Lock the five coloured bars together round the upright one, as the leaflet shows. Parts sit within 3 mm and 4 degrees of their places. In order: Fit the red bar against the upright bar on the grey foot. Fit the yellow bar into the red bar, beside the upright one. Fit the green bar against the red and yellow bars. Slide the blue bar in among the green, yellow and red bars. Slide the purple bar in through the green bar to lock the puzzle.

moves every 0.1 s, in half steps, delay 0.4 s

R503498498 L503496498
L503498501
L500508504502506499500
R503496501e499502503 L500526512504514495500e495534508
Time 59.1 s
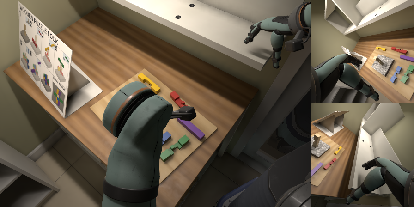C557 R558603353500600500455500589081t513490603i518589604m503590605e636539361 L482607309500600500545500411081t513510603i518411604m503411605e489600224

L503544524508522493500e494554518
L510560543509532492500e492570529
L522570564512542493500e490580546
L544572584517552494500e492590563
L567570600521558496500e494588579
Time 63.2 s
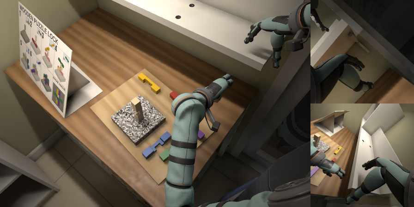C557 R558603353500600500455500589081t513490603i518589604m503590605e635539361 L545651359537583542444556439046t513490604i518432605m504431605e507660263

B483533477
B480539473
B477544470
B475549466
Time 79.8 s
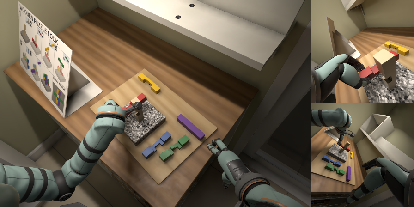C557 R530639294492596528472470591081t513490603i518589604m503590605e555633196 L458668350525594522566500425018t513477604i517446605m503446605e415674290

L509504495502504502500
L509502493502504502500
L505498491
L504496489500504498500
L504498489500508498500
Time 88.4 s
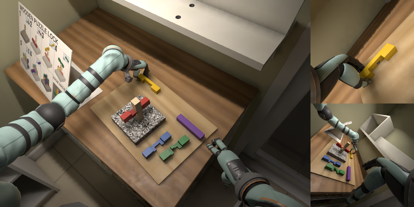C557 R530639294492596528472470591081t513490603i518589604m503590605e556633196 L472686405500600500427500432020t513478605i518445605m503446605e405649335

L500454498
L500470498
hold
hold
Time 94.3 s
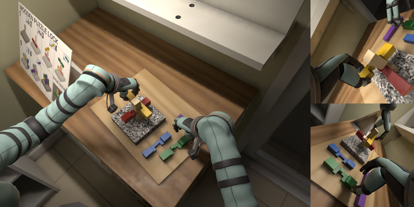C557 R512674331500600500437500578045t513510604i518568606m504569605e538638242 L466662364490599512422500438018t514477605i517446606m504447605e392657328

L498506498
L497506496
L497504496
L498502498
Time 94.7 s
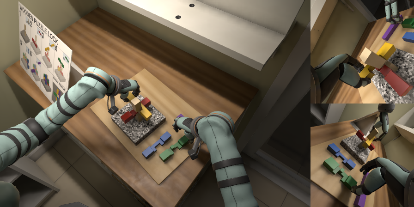C557 R512674331500600500437500578045t513510604i518568606m504569605e538638242 L466664364490599512422500438018t513477605i517446606m504447606e391658327

hold
hold
hold
hold
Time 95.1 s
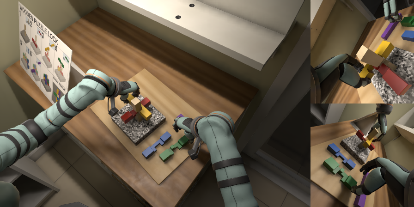C557 R512674331500600500437500578045t513510604i518568606m504569605e538638242 L466666364490599512422500437018t513477605i517446606m504447606e390658326

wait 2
Lt500492498i500505498m500504498
Lt501500500i500501500m500501500
Lt500501500i500499500m500499500
Lt500501500i500498500m500498500
Lt500501500i500498500m500497500
Lt500502500i500497500m500497500
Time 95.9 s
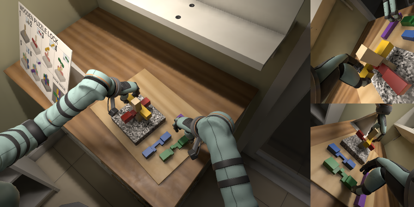C557 R512674331500600500437500578045t513510604i518568606m504569605e538638242 L466667364490599512422500437019t513477605i517446606m504446606e390658326

Lt499505500i500494500m500494500
Lt499504500i500495500
Lt500502500
hold
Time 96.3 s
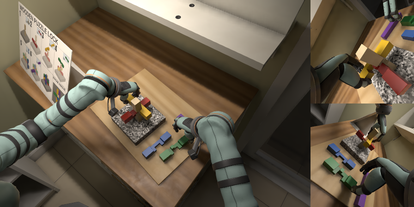C557 R512674331500600500437500578045t513510604i518568606m504569605e538638242 L466667364490599512422500438023t513480605i517444606m504444606e390658326

hold
hold
hold
hold
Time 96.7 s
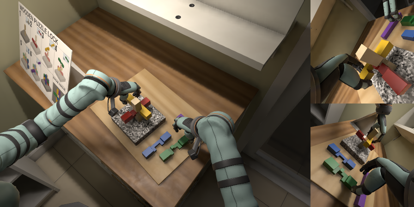C557 R512674331500600500437500578045t513510604i518568606m504569605e538638242 L466667364490599512422500438032t513483605i517438606m503439606e390658326

R500516498 L503470493t500504500i500496500m500496500
R500534498t500503500i500497500m500497500 L504444489500502500500t500501500i500499500m500499500
R500536498t500505500i500495500m500495500 L506440485505512495500t500506500i500494500m500494500
R500530498t500501500i500498500m500498500 L505444479513524490500e497494507
R500526498t500505500i500497500m500499500 L502454475518536485500e481502497
R499520496t500502500i500497500m500498500 L502462473522544483500m500498499e468506489
R500510498t500504500i500494500m500495500 L502466473522546483500e465508485
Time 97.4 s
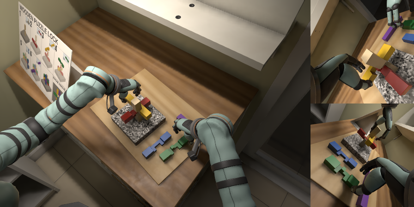C557 R512678331500600500437500578045t513510604i518568606m504568605e537640242 L466661363490599512421500438036t513485605i517436606m503436606e392657328

Rt500504500i500494500 L502468473522548483500
Rt500504500i500494500m500495500 L502468473522548483500
Rt500504500i500494500m500495500 L502468473524546482500
Rt500504500i500494500m500495500 L504468473523546480500e482508485
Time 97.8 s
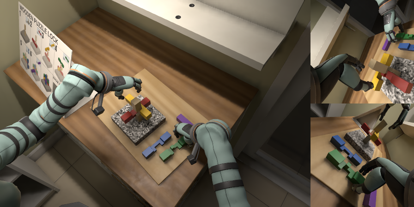C557 R512684331500600500437500578037t513515604i518563606m504565605e535642242 L468651359505596526409515461045t513489605i517432606m503432606e387656328

Rt500504500i500494500m500495500 L504468475521548481500e488508488
Rt500505500m500495500 L502470475522548483500e491502493
Rt499500500i500499499m500495500 L502468475524548482500e494500499
Rm500495500 L503468477524548482500e501498504
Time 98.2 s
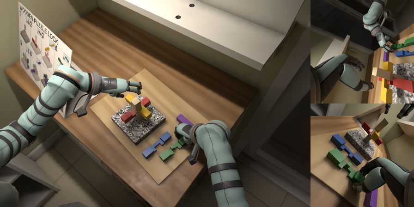C557 R512685331500600500437500578026t513519605i518556606m504559605e534643242 L469644354529589536405532500045t513489605i517432606m503432605e380657325

Rt500506498i500494498m500499499 L503470477524546482500e507498507
Rt501514497i500490498m500499499 L505468477524546482500e514496510
R499494496t502520495i499487497m500497498 L505468477522548483500e520492515
R499476496m500496498 L505468477522548483500
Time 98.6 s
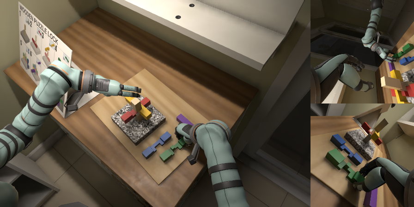C557 R512685331500600500437500578021t513520605i518553606m504554605e534642242 L471637348555576534418541540045t513489605i517432606m503431605e377658323

R500456498i499487495m500495498 L505468477523548480500
R500450498 L505468477523548480500
R499454496 L505468479522546483500
R500470498 L505472481520540485500
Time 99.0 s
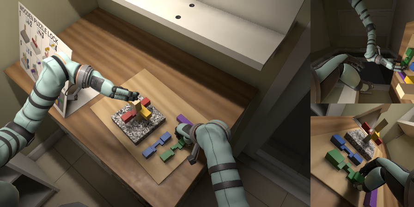C557 R512685331500600500437500578019t513521605i518552606m504553605e535642242 L472630343575562523444540572045t513489605i517432606m503431605e379657326

L506478483515532490500
L503486490509518495500
hold
hold
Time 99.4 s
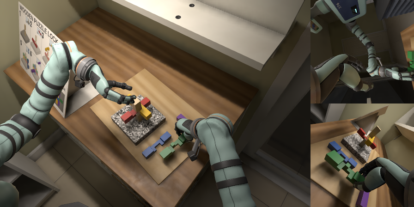C557 R512675331501600500437500578019t513521605i518552606m503553605e537639242 L473623338588548503480531593045t513489605i517432606m503431605e385653331

R492488497494504515500
R486480498486510530500
R482476501482514541500
R478474499478516546500
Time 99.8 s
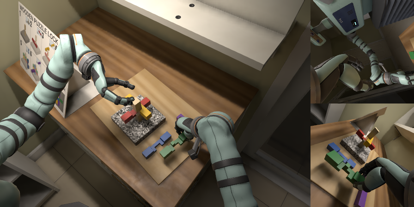C557 R512674331500600500437500578019t513521605i518552606m503553605e538638243 L474620336590543492496525597045t513489605i517432606m503431605e388650334

R478472499477516548500
R477474497479516548500
R475474498479518548500
R475476498477518550500
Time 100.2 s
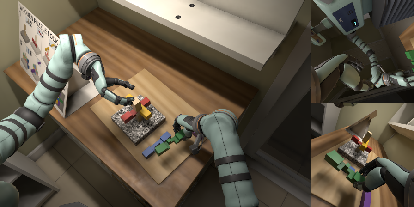C557 R509671331480598491443495582019t513521605i518552606m503553605e537637245 L474620336590543493496525597045t513489605i517432606m503431605e388650334

R475476498477516550500
R475476498479516548500
R475476496479518548500
R475478494479516548500
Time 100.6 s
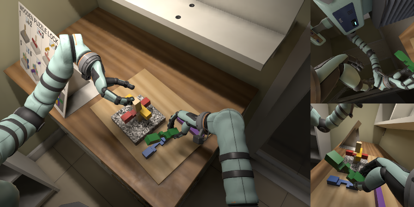C557 R502665331445581480456492590019t513521605i518552606m503553605e534638247 L474620336590543493496525597045t513489605i517432606m503431605e388650334

R473478496479516548500
R471478496477518550500
R471478494477516550500
R473476494479516548500
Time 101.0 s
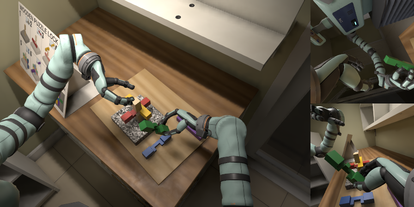C557 R496660331417551478471495596019t513521605i518552606m503553605e531642246 L474620336590543493496525597045t513489605i517432606m503431605e388650334

R471476494479518548500
R469478494479516548500
R469478492477516550500
R469478492479516548500
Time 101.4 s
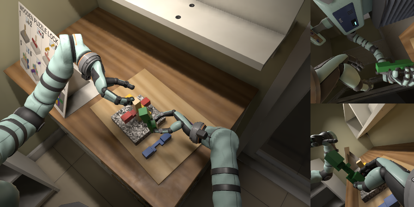C557 R489654330402512484484504599019t513521605i518552606m503553605e527650242 L474620336590543493496525597045t513489605i517432606m503431605e388650334

R473480494482514541500
R479484495485512533500
R487490496491506520500
R495494497
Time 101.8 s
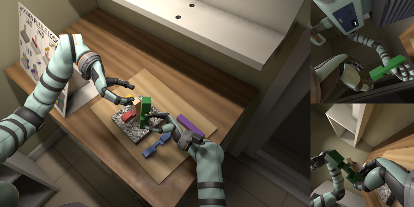C557 R482648330404474498493517598019t513521605i518552606m503553605e521659234 L474620336590543493496525597045t513489605i517432606m503431605e388650334

hold
Rt503518495i499486495m500496499
hold
hold
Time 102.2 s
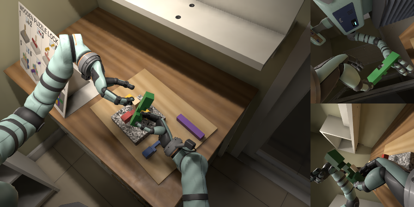C557 R478644330413451510496527596019t513521605i518552606m503553605e515665229 L474620336590543493496525597045t513489605i517432606m503431605e388650334

L518504495499500504500
L534514495499502506500t500497500i500503500m500503501
L536514495499502506500t500495500i500505500m500505501
L530510496m500505500
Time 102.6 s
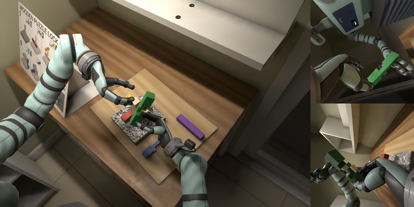C557 R478644330413451510496527596019t513521605i518552606m503553605e515665229 L474620336590543493496525597045t513489605i517432606m503431605e388650334

L523508495500500502500t500495499m500502499
R499496496 L517508493t500499500m500501500
L509504495
L504498497
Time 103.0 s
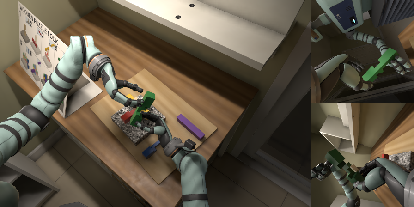C557 R478644330413451510496527596019t513521605i518552606m503553605e515665229 L481623336588547491496526597039t513487605i517435606m503435606e392650335

hold
Lt500497500i500504500m500504500
Lt500494500i500506500m500506500
Li500507500m500506500
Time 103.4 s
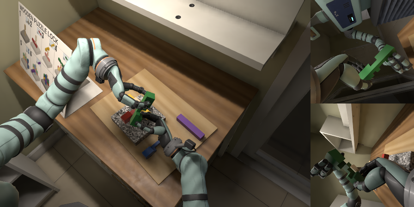C557 R478644330413451510496527596019t513521605i518552606m503553605e515665229 L484625335588547491496526597036t513485605i517436606m503436606e395650335

Lt500495500i500507500m500506500
Lt500495500i500507500m500506500
Lt500495500i500507500m500506500
Lt500500499i500501499m500506499
Lt500493498i500506498m500502498
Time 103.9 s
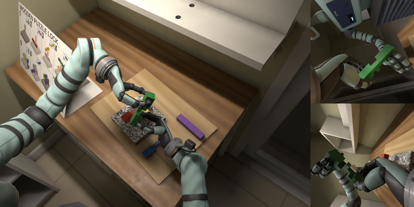C557 R478644330413451510496527596019t513521605i518552606m503553605e515665229 L484625336588547491496526597027t513481605i517441606m503441606e395650335

Lt501486496i500509497m500503498
Lt501480494i500512496m500504497
Lt501482495m500505498
hold
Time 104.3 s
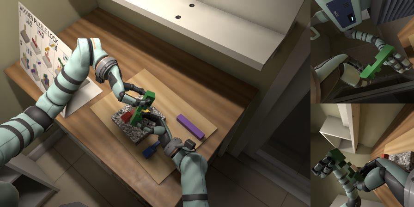C557 R478644330413451510496527596019t514521605i518552606m503552605e515665229 L484625336588547491496526597020t513479605i517446606m503447606e395650335

hold
Rt501509498i499492498m500498499
Rt499500500i500499500m500499500
Rt500499500i500501500m500501500
